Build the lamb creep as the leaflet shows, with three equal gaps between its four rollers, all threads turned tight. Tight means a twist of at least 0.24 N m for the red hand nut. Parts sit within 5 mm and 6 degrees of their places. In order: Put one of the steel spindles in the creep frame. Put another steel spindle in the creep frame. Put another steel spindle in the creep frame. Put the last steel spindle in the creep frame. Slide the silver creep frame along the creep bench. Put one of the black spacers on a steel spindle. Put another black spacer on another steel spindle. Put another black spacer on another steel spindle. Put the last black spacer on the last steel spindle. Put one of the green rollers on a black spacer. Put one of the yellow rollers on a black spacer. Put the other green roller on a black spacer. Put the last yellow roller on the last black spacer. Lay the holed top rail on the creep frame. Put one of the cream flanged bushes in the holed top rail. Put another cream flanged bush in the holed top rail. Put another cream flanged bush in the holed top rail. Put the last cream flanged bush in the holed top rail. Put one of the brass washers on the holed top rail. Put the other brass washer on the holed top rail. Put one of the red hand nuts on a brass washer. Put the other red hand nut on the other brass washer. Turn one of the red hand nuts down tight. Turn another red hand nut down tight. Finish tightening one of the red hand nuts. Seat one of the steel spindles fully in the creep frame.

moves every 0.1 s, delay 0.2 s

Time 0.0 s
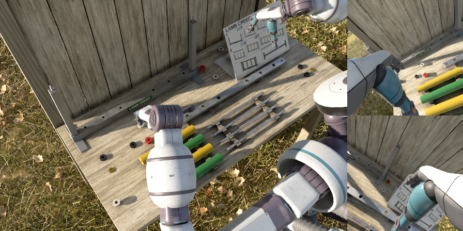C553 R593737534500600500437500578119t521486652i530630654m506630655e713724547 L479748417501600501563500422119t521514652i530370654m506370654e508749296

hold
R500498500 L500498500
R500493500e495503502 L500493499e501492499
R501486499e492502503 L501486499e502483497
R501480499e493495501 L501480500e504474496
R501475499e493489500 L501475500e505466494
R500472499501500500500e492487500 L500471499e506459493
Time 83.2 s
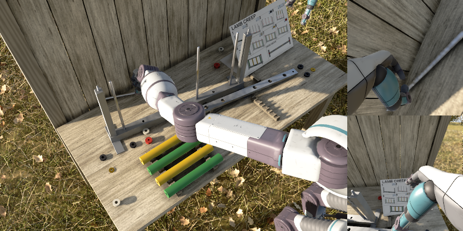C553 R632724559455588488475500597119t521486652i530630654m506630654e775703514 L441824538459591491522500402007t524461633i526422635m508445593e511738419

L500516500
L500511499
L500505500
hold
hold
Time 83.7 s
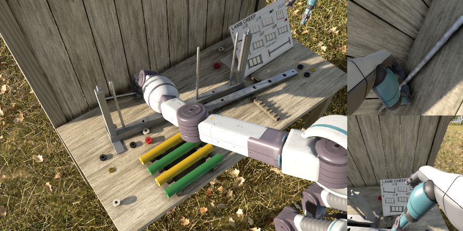C553 R632724559454588488475500597119t521486652i530630654m506630654e775703514 L441829539459591492522501402007t524461633i526422635m508445593e514742421

hold
Lt500497500i500503501
Lt500495500i500504501
L500502500
Lt500497500i501505500
Lt500497500i501505500
Lt500502500i501505500
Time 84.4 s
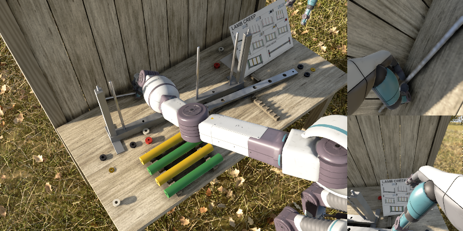C553 R633724559454588488475500597119t521486652i530630654m506630654e775703514 L441829539459591492522501402001t524457633i527425635m508445593e514742421

Li500504501
Lt500498498i500502499m500500499
Lt501492496i501506496m500500496
Lt501487494i502510494
Lt501486494i502511494m500500496
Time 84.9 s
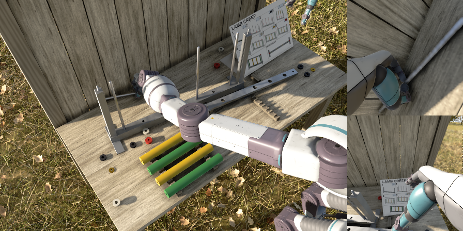C553 R632724559454588488475500597119t521486652i530630654m506630654e775703514 L441829539459591492522501402000t524457633i527430635m508445592e514742421

Lt502486494m500500496
Li503512494m500500496
Lm500500496
Lm500500496
L501502500e500497501
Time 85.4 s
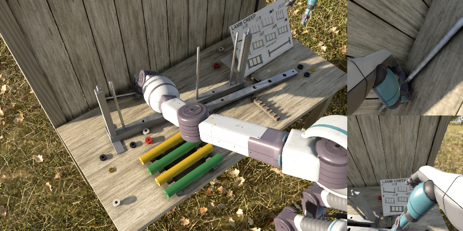C553 R632724559454588488475500597119t521486652i530630654m506630654e775703514 L440829539459591492522501402000t525456633i529429635m508445585e514742421

L501499500i500513493m500500496
L502494499
L502487498m500500497
L502478495m500499498
L503473492500501500500
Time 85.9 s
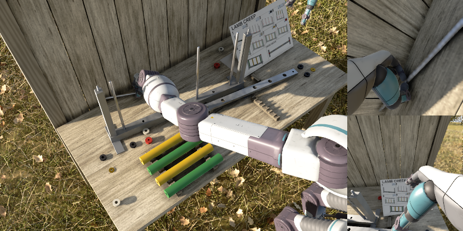C553 R632724560455588488475500597119t521486652i530630654m506630654e775703514 L441828538459591491522501402000t524456633i528430636m508445581e512739420

L505472488500502500500
L506473484500503499500e480480471
L507477479500504499500e479481468
L509482476500505499500e481484465
L510486474500506500500
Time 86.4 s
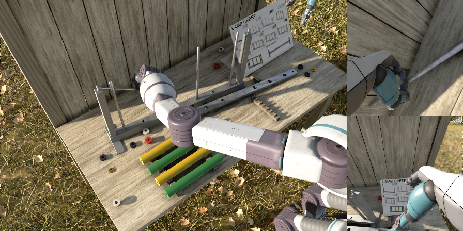C553 R632724559454588488475500597119t521486652i530630654m506630654e775703514 L444814531458591493518501402000t524456633i528430636m508444579e503730406

L510488473500507500500
L510489472499507499500
L511490472499507499500
L510491475500506499500
L507493480500505499500t503485492i502513492e493492477
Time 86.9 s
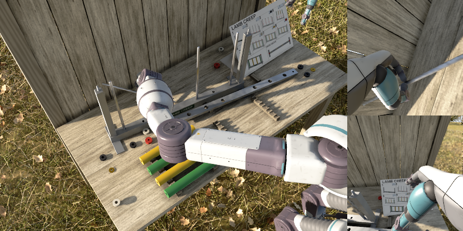C553 R632724559454588488475500597119t521486652i530630654m506630654e775703514 L449809518457590498506500400000t524456634i528430636m508444579e496725387

L504497487t501489495i501508496e496493486
hold
hold
Li502509496
L500500500t502489495
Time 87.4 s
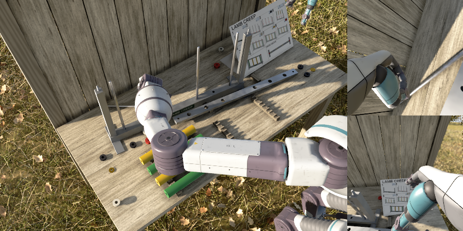C553 R632724559454588488475500597119t521486652i530630654m506630654e775703514 L451807512458591500502501400000t524450631i528436633m508444579e494723380

hold
Lt501492496i499507497m500499497
Lt500497498i498502499
Lt500501500i498498501m500499497
L499502500500500499500t500502500i500497501m500500499
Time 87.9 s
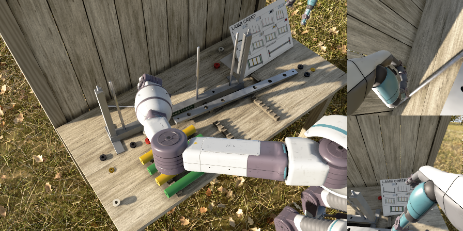C553 R632724559454588488475500597119t521486652i530630654m506630654e775703514 L451807512458591500502500400000t524450632i529436633m508443577e494723380

L498507501500501497500t500506500i499493501m500502505
L495513501500501493500t500510501i499488501m500503513
L493518502500502490500t500511501i498488501m500502515
L491521502500502488500t500507501
L491524503500503487500i499497500m500499506
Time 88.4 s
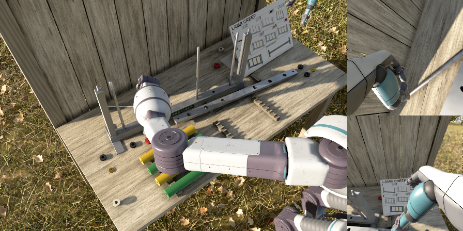C553 R632724559454588488475500597119t521486652i530630654m506630654e775703514 L450812512466594500500500400004t524460633i527424635m508446587e495725382

L491522503500502488500
L493518502500502490500i500501500
L496513501500502492500
L497509501500501495500t501499500
L498506501500500497500
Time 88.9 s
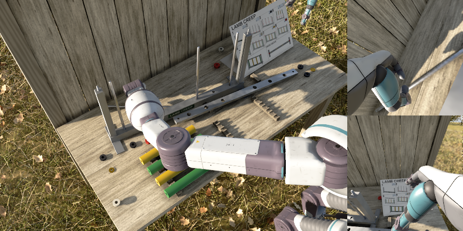C553 R632724559455588488475500597119t521486652i530630654m506630654e775703514 L447821514484599501496501400009t524463633i527421635m508445593e499736390

Lt500499500
hold
hold
L500508499
L500517500e504506506
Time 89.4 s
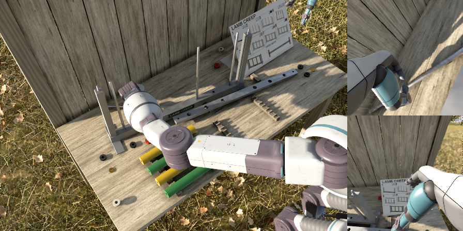C553 R632724559454588488475500597119t521486652i530630654m506630654e775703514 L446823514488599501496501400008t524462633i527421636m508445593e500738392

L500520500
L499514501
L501509500
L501504500
hold
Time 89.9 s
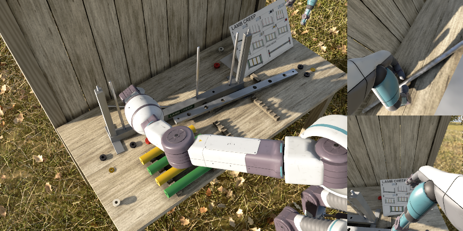C553 R632724559455588488475500597119t521486652i530630654m506630654e775703514 L446830515488599502496501400008t524462633i527422635m508445593e502741395

Li499500500
L500503500
hold
Lt500499500i500501501
Lt500495500i500504501
L500501499
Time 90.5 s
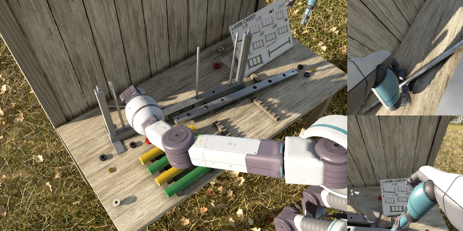C553 R632724559454588488475500597119t521486652i530630654m506630654e775703514 L446830515488599502496501400007t524462633i526422634m508445593e502742395

Li500504501
Lt500497500i500504501
Lt500497500i500504501
Lt500497500i500505501
Lt500499499i500501499
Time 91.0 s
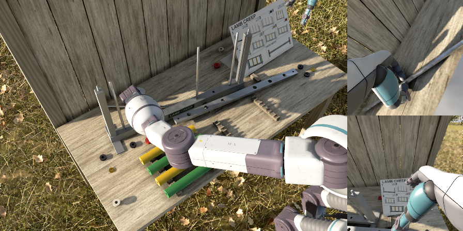C553 R633724559454588488475500597119t521486652i530630654m506630654e775703514 L447830515488599502496501400000t524456634i527429636m508445593e502741395

Lt501495497i501505497m500500497
Lt502491495i502508495m500501496
Lt502490495i502509495
Lt501490495i502510495m500500496
Lm500500496
Lm500500496
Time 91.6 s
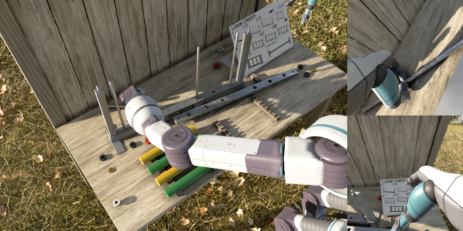C553 R632724559454588488475500597119t521486652i530630654m506630654e775703514 L446830514488599502496501400000t525455633i528429635m509446589e502742395

Lm500500496
hold
L500499500m500500496
L501496500
L502492501m500500497
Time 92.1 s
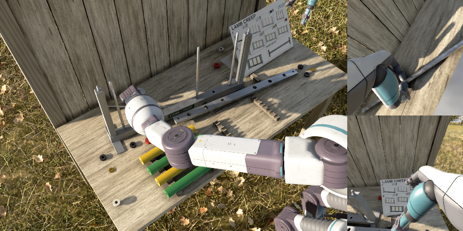C553 R632724559454588488475500597119t521486652i530630654m506630654e775703514 L446830514488599502496501400000t524455633i528429635m509446583e502741395

L502487502m500499497
L502482502
L504478502
L504477502
L503477502
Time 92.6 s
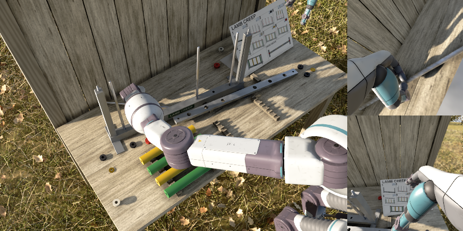C553 R632724559454588488475500597119t521486652i530630654m506630654e775703514 L448824515488599501496501400000t524455633i528430635m509445579e500738392

L503479501
L504479502e495487497
L503482501e496487497
L503486501
L501491500
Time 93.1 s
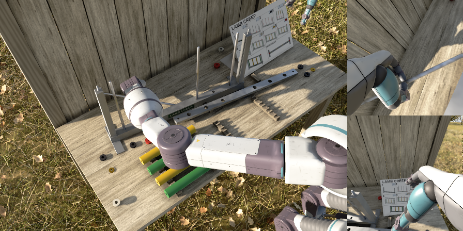C553 R632724559455588488475500597119t521486652i530630654m506630654e775703514 L449815516488599501496501400000t524455633i528430635m509445579e498732390

hold
hold
hold
L501495501
L502491502
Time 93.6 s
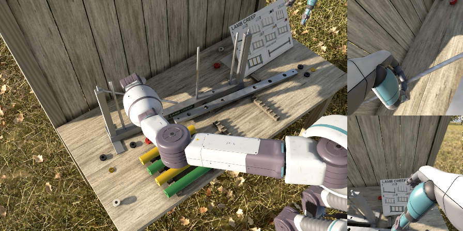C553 R632724559455588488475500597119t521486652i530630654m506630654e775703514 L450812516488599501496501400000t524455633i528430635m509445579e497731389

L502485504
L503481504
L507473503
L512469501e494481491
L521476492e492481481
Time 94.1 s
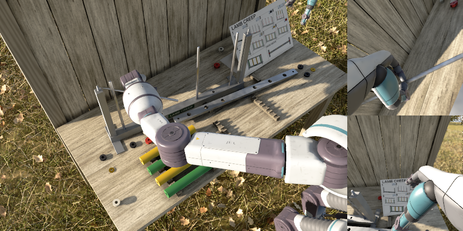C553 R632724559455588488475500597119t521486652i530630654m506630654e775703514 L451805517488599501496501400000t524455633i528430635m509445579e496727389

L528488482e491486472
L532497476e492490466
L532500475e494492467
L532500476e495493470
L532499477e496493472
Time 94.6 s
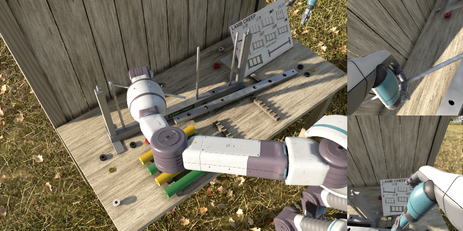C553 R632724559454588488475500597119t521486652i530630654m506630654e775703514 L463799510487599501496501400000t524455633i528430635m509445579e493720375

L533501476e497495473
L532499476e498495473
L532499475t502490496i502511494m500499500e499497474
L532500476e500498475
L532500477e500497477
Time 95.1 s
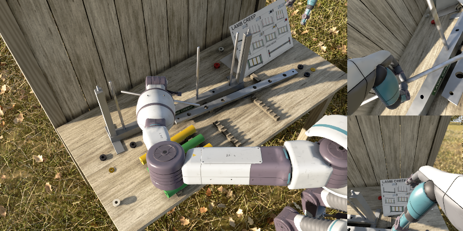C553 R632724559454588488475500597119t521486652i530630654m506630654e775703514 L480799498487599501496501400000t524455633i528430635m509445579e492717360

L533501477e500497478
L534500478499499499500
L535499481500498499500
L536500485500496498500
L538502489500494497500
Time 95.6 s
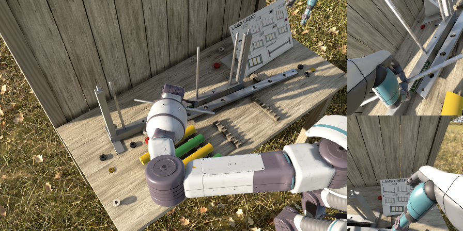C553 R632724559454588488475500597119t521486652i530630654m506630654e775703514 L497800486488599501497501400000t524454633i528430636m509444578e492717349

L538502494500491497500
L539502498500490497500e500506505
L540503500501489497500e500507509
L540502500501489497500
L540503500500489497500
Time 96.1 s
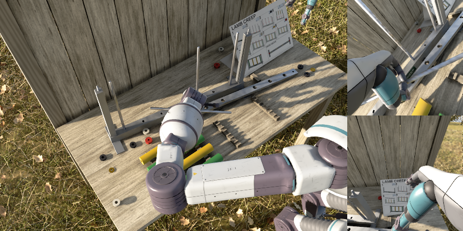C553 R632724559455588488475500597119t521486652i530630654m506630654e775703514 L517801482492600500511501401000t525454633i528430636m509444578e492721349

L539502500500489497500
L539503500501489497500
L540502500501489497500
L540502500501489497500e503514524
L540503500500489497500e503514527
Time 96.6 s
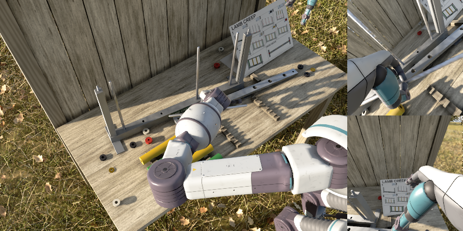C553 R632724559455588488475500597119t521486652i530630654m506630654e775703514 L538803482497600501531502405000t525454633i528430636m509444578e493729357

L540503501501489497500e505516529
L540503500501489497500e507519530
L539503500500489497500e508520531
L539504500500490497500e510521533
L538507500500491498500e512522533
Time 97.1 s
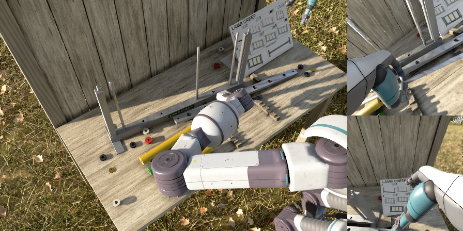C553 R632724559455588488475500597119t521486652i530630654m506630654e775703514 L561806482503600502551500414000t525454633i528430636m509444578e496738371

L537512500500492498500e514524532
L536517500500494499500e514525529
L533521500500496499500e515525525
L526519500e513521519
L519517500e510516512
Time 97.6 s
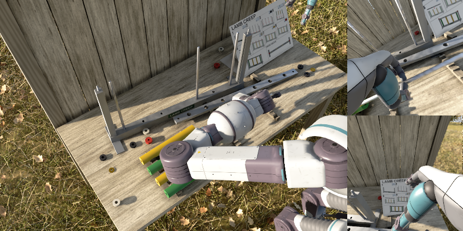C553 R632724559455588488475500597119t521486652i530630654m506630654e775703514 L579813483506600503562499422000t525454633i528430636m509444578e503751387

L512512499e508511508
L508508500e505507505
L504504500e503504503
Le501501501
L500499500
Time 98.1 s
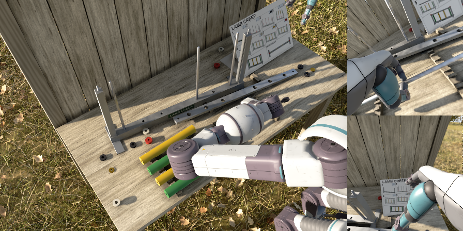C553 R632724559455588488475500597119t521486652i530630654m506630654e775703514 L586819483506600503562499422000t525454633i528430636m509444578e506756391

hold
hold
L500502499
L500506499501499500500
L501510499
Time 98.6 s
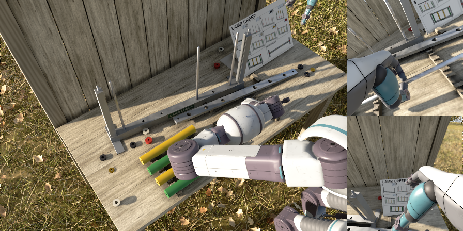C553 R632724559454588488475500597119t521486652i530630654m506630654e775703514 L586820483506600503562499422000t525454633i528430636m509444578e506757391

L501512498e502504498
L501513498e502504499
L500512499e502504498
L501511499e502505498
L500506500
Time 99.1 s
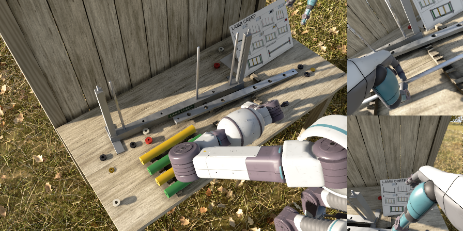C553 R632724559454588488475500597119t521486652i530630654m506630654e775703514 L586827482506600504563500422000t525455633i528430635m509444578e507760390

L500506500
L499505500t502491496
hold
hold
hold
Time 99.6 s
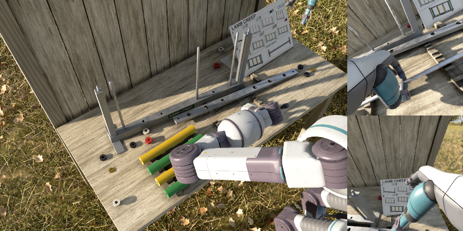C553 R633724559454588488475500597119t521486652i530630654m506630654e775703514 L586828482506600505563500422000t525455633i528431635m509444578e508760389

L500499500500500500500
hold
L499500501
hold
L500499500
hold
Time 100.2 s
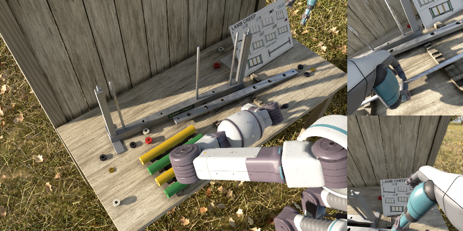C553 R632724559454588488475500597119t521486652i530630654m506630654e775703514 L586827482506600505563500422000t525455633i528431635m509444578e508761389

hold
hold
L500499500
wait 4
L500501500t501494498i500506496
L499503501t500499500i500501500
